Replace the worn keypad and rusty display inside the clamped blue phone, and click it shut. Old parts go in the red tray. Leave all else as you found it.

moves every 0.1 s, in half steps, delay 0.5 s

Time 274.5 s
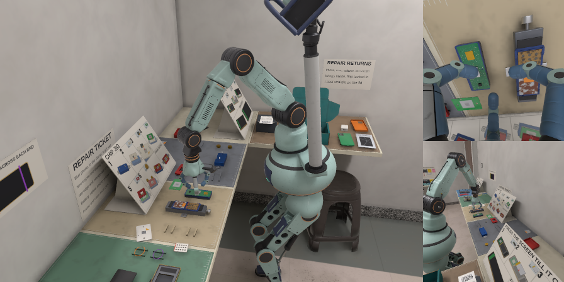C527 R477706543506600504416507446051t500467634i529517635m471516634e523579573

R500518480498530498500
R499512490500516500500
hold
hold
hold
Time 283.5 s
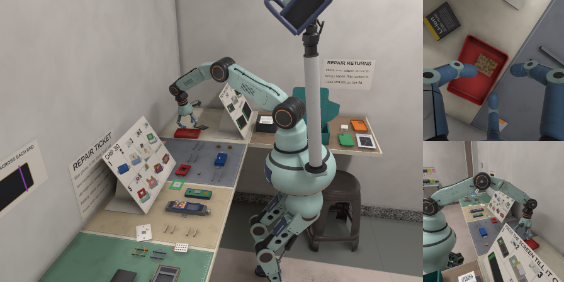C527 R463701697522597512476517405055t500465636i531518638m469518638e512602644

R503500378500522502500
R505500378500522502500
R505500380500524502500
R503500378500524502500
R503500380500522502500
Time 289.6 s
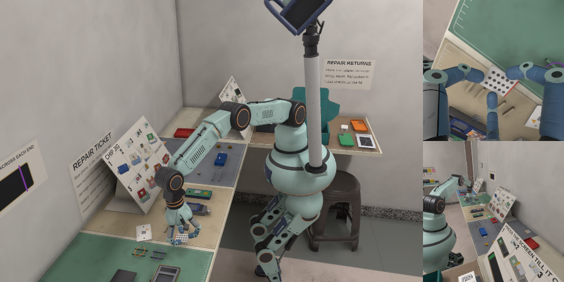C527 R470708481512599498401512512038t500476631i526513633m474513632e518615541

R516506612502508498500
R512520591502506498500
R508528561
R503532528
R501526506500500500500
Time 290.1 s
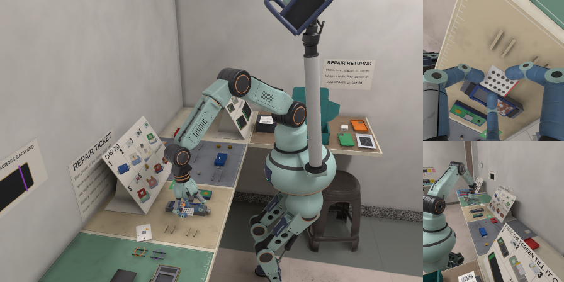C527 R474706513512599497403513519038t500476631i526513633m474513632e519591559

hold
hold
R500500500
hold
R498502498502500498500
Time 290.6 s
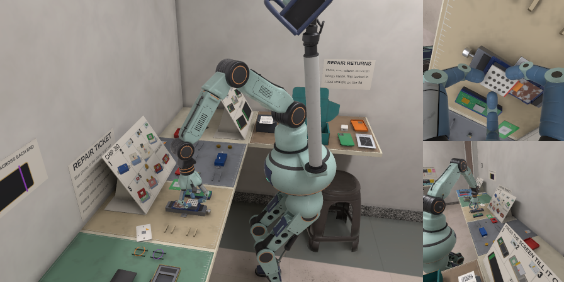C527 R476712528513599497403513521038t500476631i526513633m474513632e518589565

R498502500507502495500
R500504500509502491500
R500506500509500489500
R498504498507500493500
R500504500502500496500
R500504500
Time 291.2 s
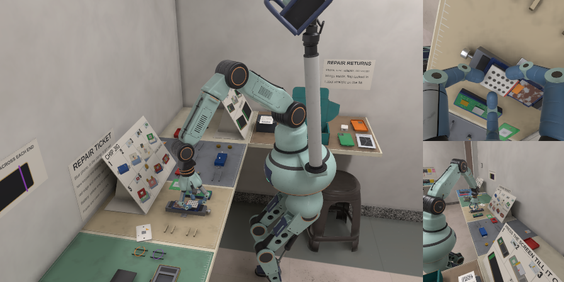C527 R476713528513599498403514522038t500476631i526513633m474513632e517589565

R500506500
hold
R500502500
hold
R498500500
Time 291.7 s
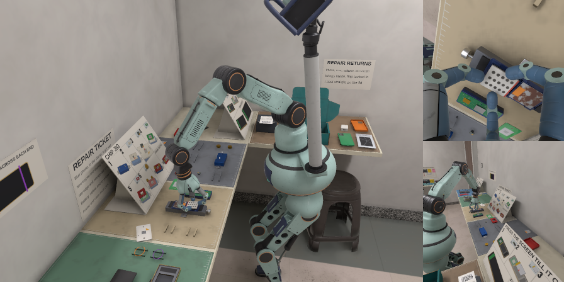C527 R476714528521598503405519523038t500476631i526513633m474513632e515594563

R496500498
hold
R498502498498500502500
R498504500495500508500
R500506500493500511500
R502506500493500513500
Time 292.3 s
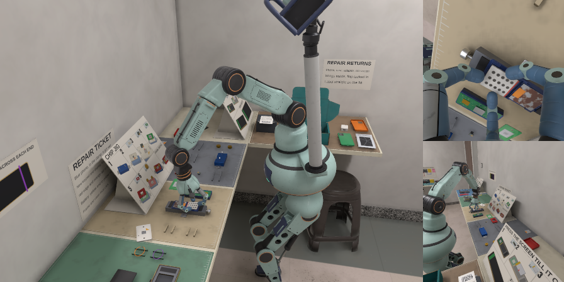C527 R476715528521598503405519523038t500476631i526513633m474513632e515594562

R502504500493500509500
hold
R500502500500500502500
hold
hold
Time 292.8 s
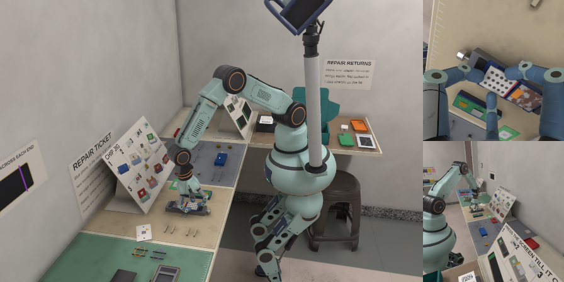C527 R476716527516599500404515523038t500476631i525512632m473512632e516593563

R500498500t500499501i496500499m506500499
R500496500t500496502i499502501m502502501
R500496500t500491504i504505504m498505504
R498496500t500489505i506506505m496506505
Ri506505504m495505504
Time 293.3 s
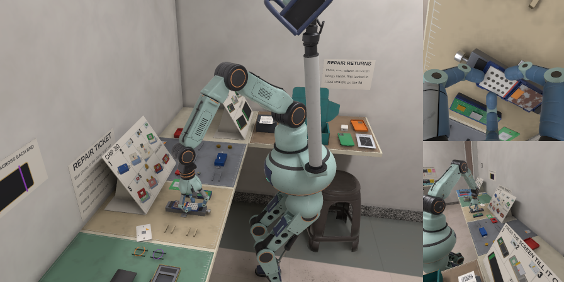C527 R476716527511599498403511522038t500476631i525512632m473512632e517591564

hold
Rt500499500
Rm496502502
R500498500
R500482500
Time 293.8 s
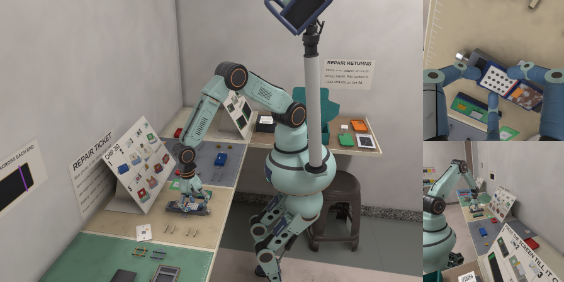C527 R476715527511599498403511522048t500469635i528516635m472516635e517590564

R496466502t500499501m497502501
R471458507m500500499
R445462513498498498500m501499499
R443490513
R455514510500500498500
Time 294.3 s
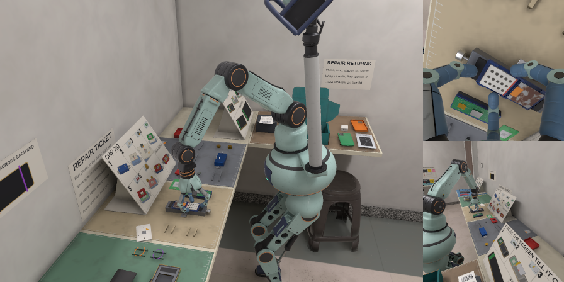C527 R475715527511599498403511522055t500465637i531518637m469518637e517590564

R475514506m501500500
hold
hold
hold
hold
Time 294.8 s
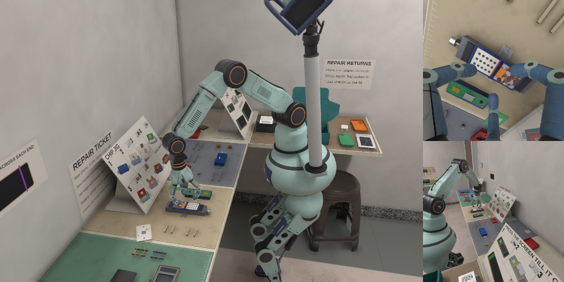C527 R466707530512599497403512521057t500464638i531518637m468518637e516590567

R500518500t500502498i499499500m501499500
R502532502t500503499i496497499m504497499
R502532502t500501499i498498497m502499497
R500526500i499499499m501499499
R500514500t500502499i497498499m503498499
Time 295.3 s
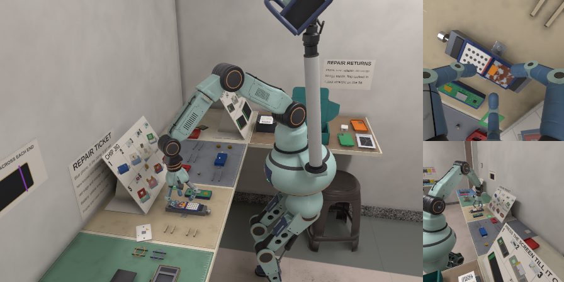C527 R463708530512599497403513522056t500464638i531518637m469518637e514592567

R500504500t500501499i501500500m499500500
Rt500502500i497499499m503499499
Rt500502499i496498497m504498497
Rt500504497i498499498m503499498
R500502500i498499498
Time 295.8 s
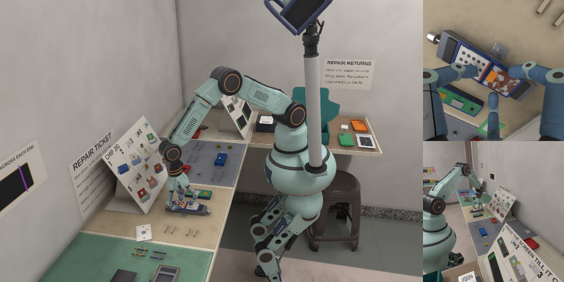C527 R464715531512599497403513522051t500466636i529516635m471517635e512596566

hold
Rt500501499
Rt500501500i499500500
Rt500503500
Rt500504499i497499498m504498498
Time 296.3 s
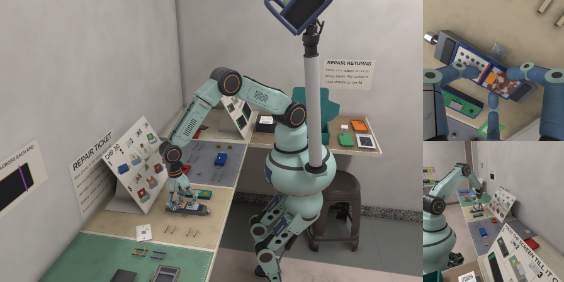C527 R464716531512599497403513522044t500470634i526514633m474514633e512596566

Rt500505498i494497497m506497497
R500498500t500503499
R500484500
R500466502
R499440508500502500500
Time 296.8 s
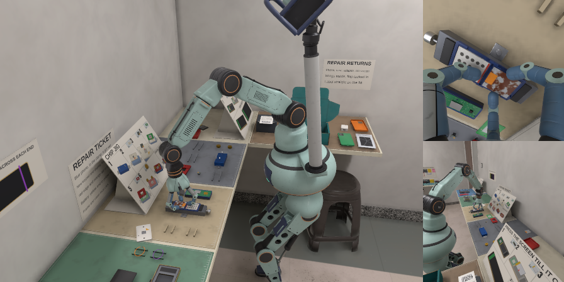C527 R464716531512599497403513522042t500473632i526514633m474515633e512596566

R498426522500506500500
R495442560498514498500
R493470598498522498500
R490488614498526500500
R489496619498530500500
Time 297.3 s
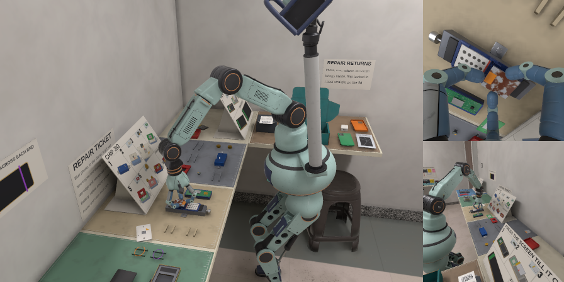C527 R463712531512599497403513522038t500476631i526513632m474513632e513594567

R491500618498530500500
R491500616498528500500
R489500618498528500500
R489500618498528502500
R491500618500528502500
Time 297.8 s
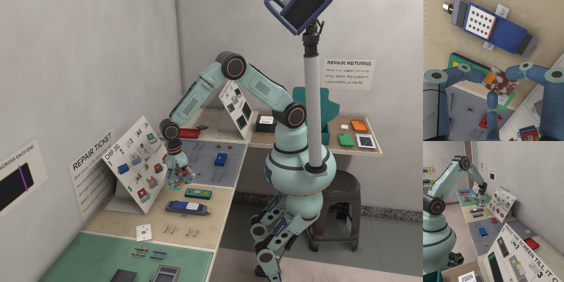C527 R461699553511599493409513539038t500476631i526513632m474513632e517582583

R491500616500528500500
R489500618498528500500
R489500618498528502500
R491500616500528502500
R491500616500530502500
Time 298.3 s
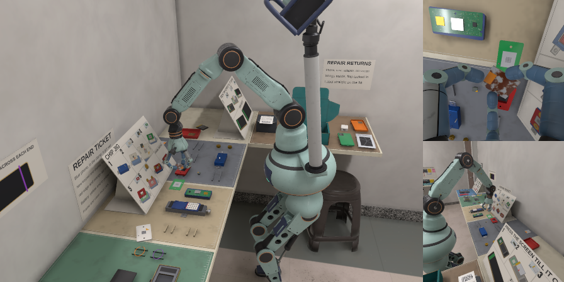C527 R459700586508599487423515562038t500476631i526513632m474513632e517579599

R489502618500530502500
R489500618500528502500
R491500618500528502500
R491500618500528502500
R489502616500528504500
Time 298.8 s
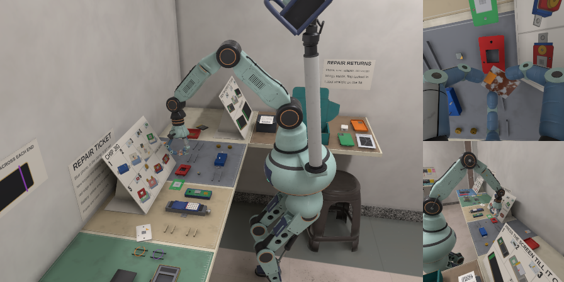C527 R456699618503598483443516580038t500476631i526513632m474513632e517580615

R489502616500528504500
R489500618500528502500
R489500619500530502500
R489500619500530504500
R489502616502528504500
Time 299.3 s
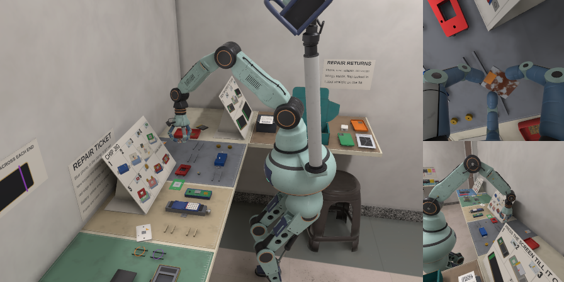C527 R454699648497598481464516592038t500476631i526513632m474513632e517585628

R491502618502528504500
R492506614502528504500
R491524602502526502500
R493546580500520502500
R496552546500512502500
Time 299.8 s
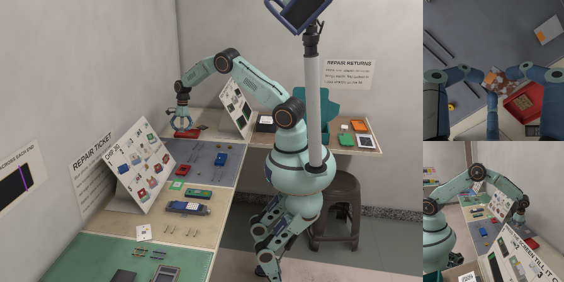C527 R451699684489598482493517598038t500476631i526513632m474513632e517599648

R496548518
R498526504
hold
hold
R502516502
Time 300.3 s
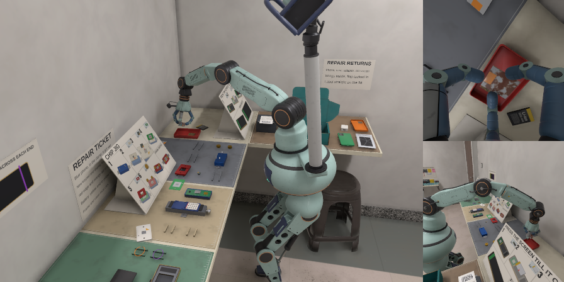C527 R449706711483597485514518597038t500476631i526513632m474513632e517619662

R504530504
R504534504
R502530502
R500518500
hold
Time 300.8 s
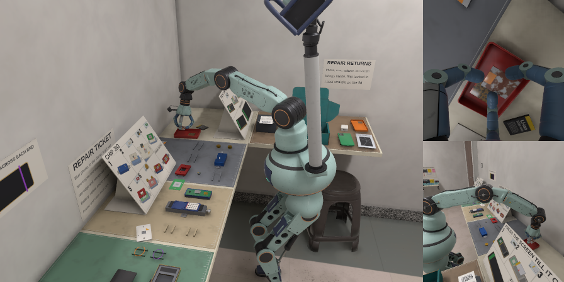C527 R448711712483597485515517597038t500476631i526513632m474513632e516622662

hold
hold
R500498500t500499501i495500499m505499499
R500496500t500495503i499502501m501502501
R500496500t500490505i504504504m496504504
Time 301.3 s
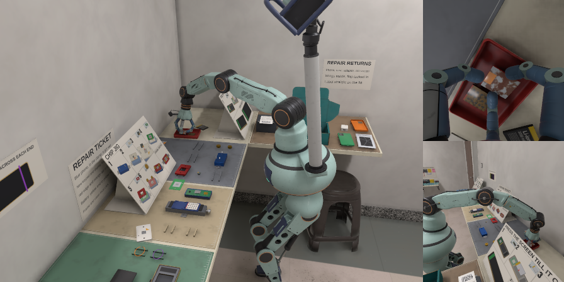C527 R449718713483597485515517597038t500476631i526513632m474513632e516626663

R500496500t500489505i505505504m494505504
Ri506504504m494505504
Ri503502502m497503502
Rm499501501
hold
R500498500
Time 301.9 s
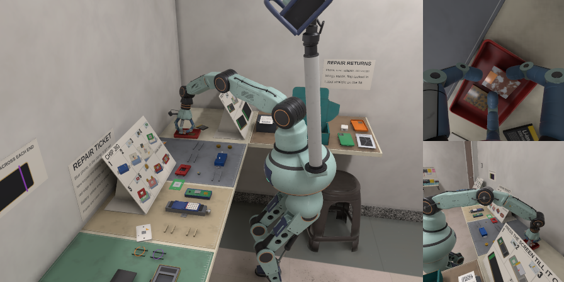C527 R449717712483597485515517597045t500470635i527515635m473515635e516625663

R500488500
R500476500
R500456500502498500500
R496442498502494500500
R486450483510474497500
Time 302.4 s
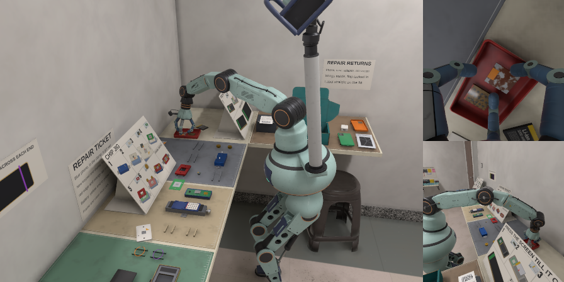C527 R449717712483597485515517597056t500464637i531518637m469518638e516625663

R473468467521452494500
R466488459525442494500
R464498455526436496500
R468504457526438502500
R468502457526438506500
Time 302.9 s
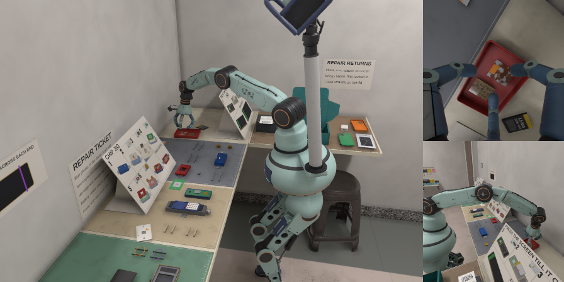C527 R448707712483598487510515598056t500464637i531518637m469518638e516618660

R468502457525436508500
R468504457525436510500
R468504457523438514500
R470504457520438518500
R469506461518442520500
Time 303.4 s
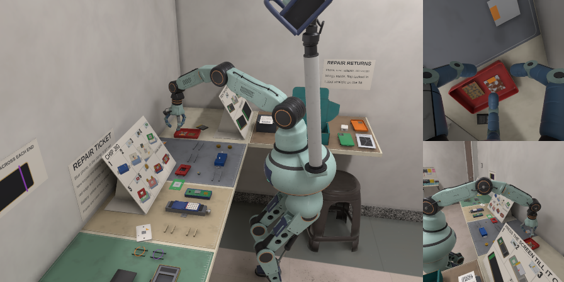C527 R439705701488599503455491589056t500464637i531518638m469518638e511610648

R467508469514446519500
R463514485509464513500
R464518499503484506500
R478514502
hold
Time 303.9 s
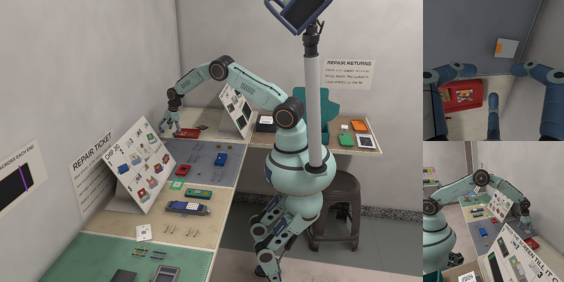C527 R431706690472595513419470550056t500464637i531518638m469518638e510602641

hold
hold
Rt500505503i494496503m506496503
Rt500508506
Rt500506507i493496503m506496503
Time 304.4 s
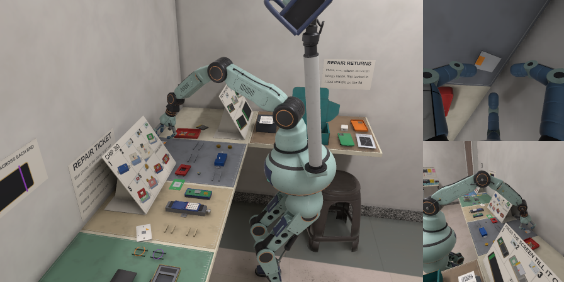C527 R421709687460591511412458523056t500464637i531518638m469518638e508605641

Rt500507506i493497503m507496503
Rt500510503i493497502m507496502
Rt500512501i493496502m507496502
Rt500513500i493496502m507496502
Rt500508500i493496501m507496501
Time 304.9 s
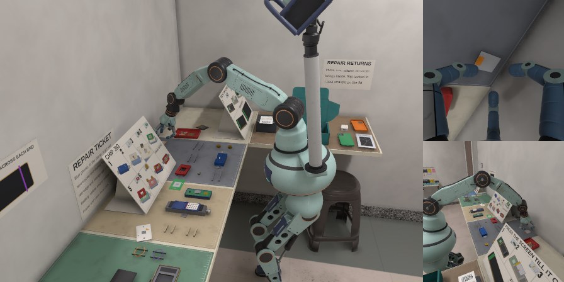C527 R422709687459591511412458523046t500469642i527515640m473515640e508605641

Ri493496501m507496501
Ri493496501m507496501
Ri496497502m504498502
Ri499499502m502499502
R498502502m500500501
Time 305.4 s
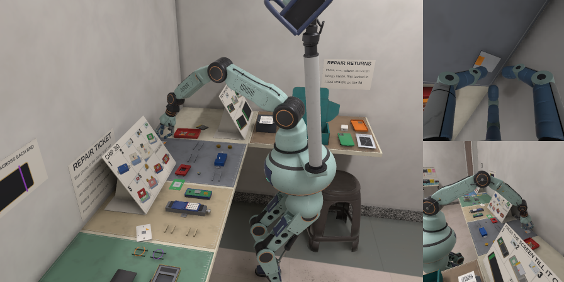C527 R422709687459591511412458523025t500482646i519511643m481511643e508605641

R488512505
R475524510
R471530511
R475528510
R488524505
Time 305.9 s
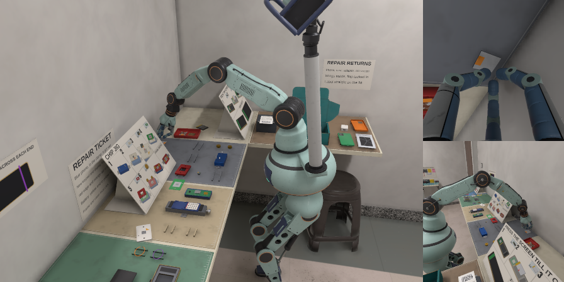C527 R422709687459591511412458523011t500487646i512507646m488506646e508605641

R498518502500500500500
R512510497500500498500
R525502492498500496500
R531500491499500494500t500497502
R531500491499500494500t500496503
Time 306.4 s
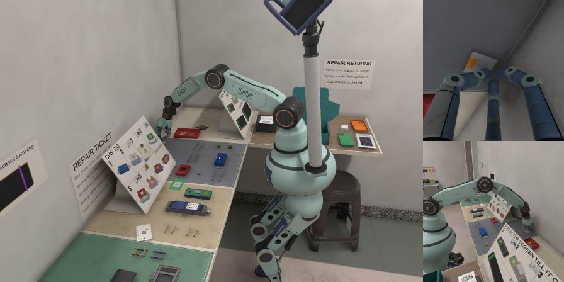C527 R416715689460591510412458523011t500487646i512507647m488507646e505614643

R531502491499500494500t500495504
R533502489499500494500t500494503
R533502489499500494500t500492503
R531502491499500494500t500497500
R531502491497500494500t500499499
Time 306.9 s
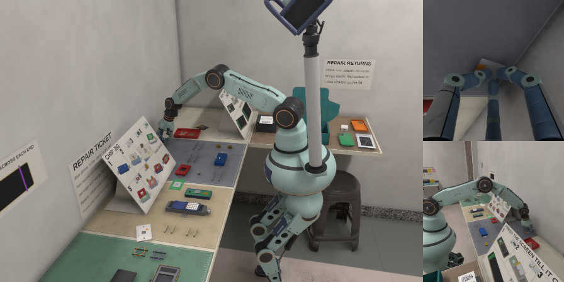C527 R420717688462592510411461523010t500488646i512507647m488507646e506613642

R531502489497500494500t500502497
R529500491499500494500t500503497
R527498492499500494500t500503498
R516492495t500501500
R504482498t500500501
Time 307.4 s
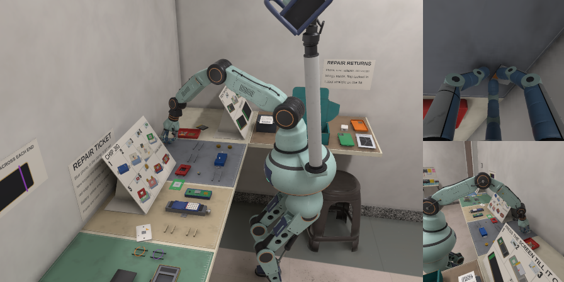C527 R429717685467594509409466524013t500484648i512507647m488507646e508607641

R500476500
R500474500t500499501
R500484500
hold
R500500500
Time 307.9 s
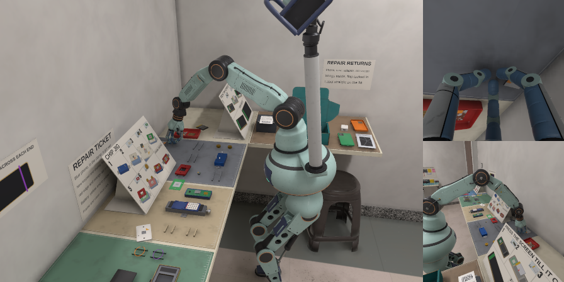C527 R436717683471595507408470524011t500487645i512507647m488507646e510602640

hold
R498500500t500498498i505503494m494504494
R490502503499500492500t500482494i519511491m481511491
R479504506495500484500t500480492i519511492m481511492
R473506508496500482500t500484494
R473508510496500480500t500490497
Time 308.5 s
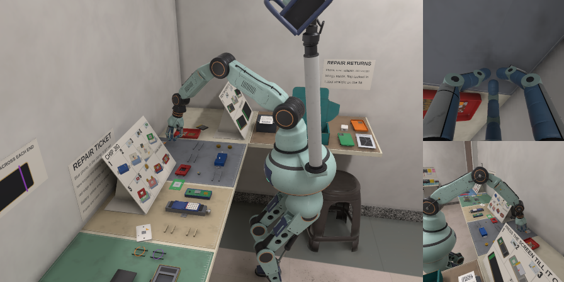C527 R436712683471596507408471524011t500486646i512507647m488507646e511599640

R475508510494502479500
R475510510494502481500
R473512510496500482500
R479510506497500484500t500500499
R490506503499500492500
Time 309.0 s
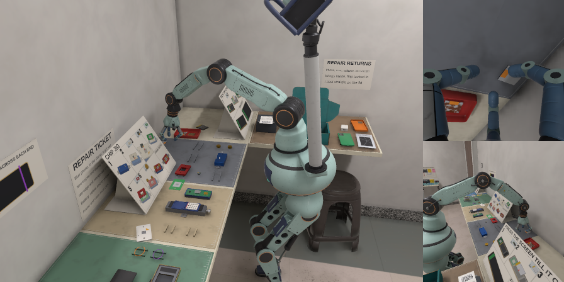C527 R432713684485599504404484525053t500466639i530517638m470517637e506610641

hold
R500500500
hold
hold
R498514500t500502498i498499497m502499497
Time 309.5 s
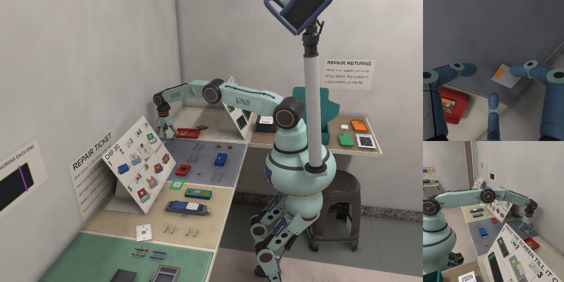C527 R427715686500600500404500526056t500464638i531518638m469518637e501634644

R498528500t500503499i497498499m503498499
R500532500t500509497i490494496m510494496
R500524500t500502498i499500500m501500500
R500514500t500504499i494497497m506497497
Rt500496500i505503500m495503500
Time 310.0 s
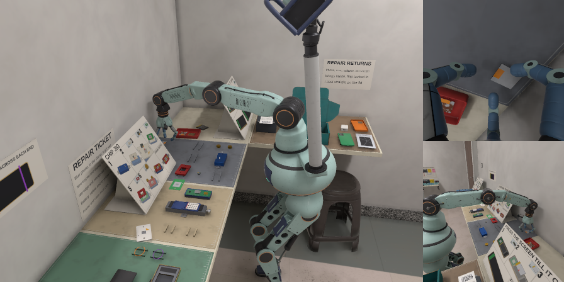C527 R427716686500600500403500526056t500464638i531518638m469518637e501634644

hold
Ri507504501m493504501
Rt500505498i498499500m502499500
Rm504498499
R500502500
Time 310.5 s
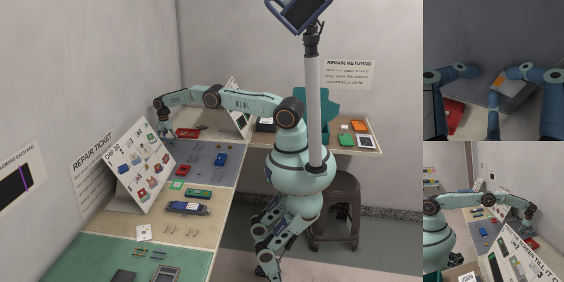C527 R427721686500600500403499526042t500469635i524514633m476514633e501639645

Rt500504499i496498499m503498499
Rt500503499i496498498m504498498
Rt500502500i497498499m504498499
Ri496499499m505498499
hold
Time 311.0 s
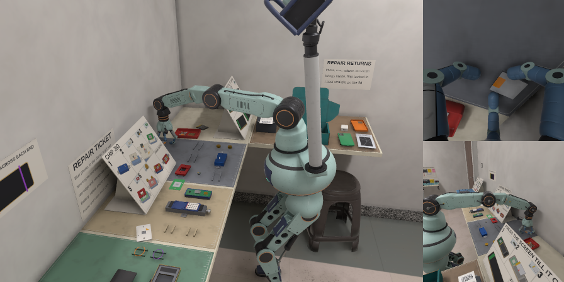C527 R427722686500600500403500526043t500471633i526515634m474515633e501639645

R502500500i495499499m506498499
R516498495i494499498m506498498
R531496491i493499498m507498498
R545496486
R554498483i492499497m507499497
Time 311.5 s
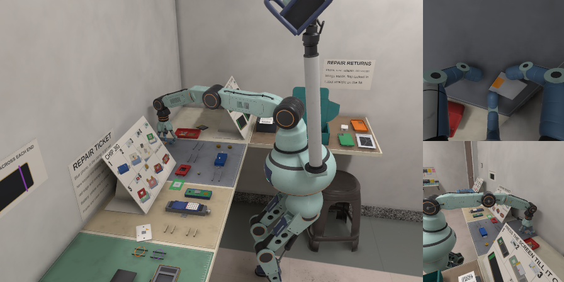C527 R427722686500600500403500526040t500474633i526513634m475513634e501639645

R550498482m508499497
R541500486i491499497
R525502492i491499496m508499496
Ri490499496m509500496
hold
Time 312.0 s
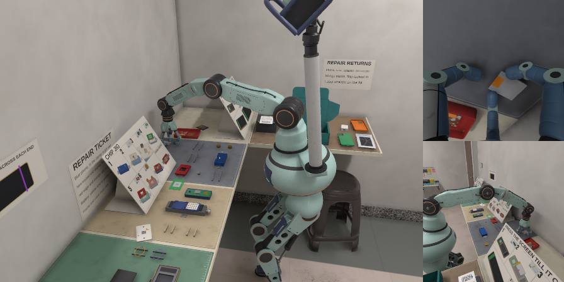C527 R436722683499600500403499526039t500474633i525513634m475513634e503621643

Ri489499496m510500496
Ri489499495m510500495
Ri488499495
Rm511499495
Ri488498494
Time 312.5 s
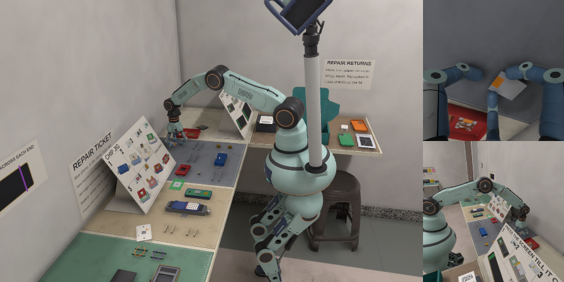C527 R441722681500600500403500526039t500474633i525513634m475513634e505614642

Ri487498494m512499495
hold
Rm513499494
Rt500493500i492501495m508502495
R500498500t500490504i495504500m504505501
